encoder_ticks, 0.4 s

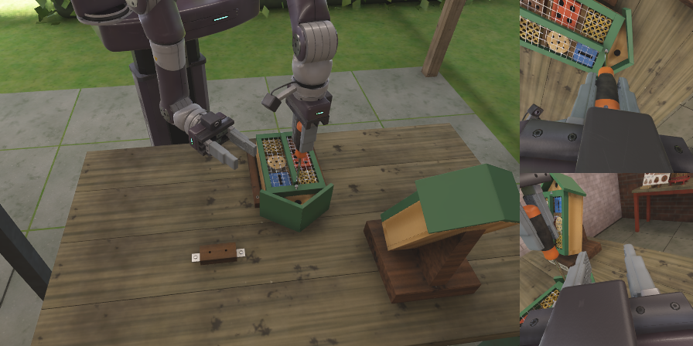R joints -15 40 81 62 0 -91 0, 506 -70 219, 96 26 -5, 26 -97 0, 46. L joints -15 51 18 63 1 48 96, 550 54 237, -1 -1 -100, 99 -16 -1, 27. Torso joints 872. Base. Camera 1026 -342 763, -60 36 -71, 52 86 0
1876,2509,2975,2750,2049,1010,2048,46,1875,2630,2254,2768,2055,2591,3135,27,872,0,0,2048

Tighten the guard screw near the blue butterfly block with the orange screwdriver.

1876,2510,2974,2749,2049,1011,2048,46,1873,2641,2259,2764,2051,2576,3053,17,872,0,0,2048
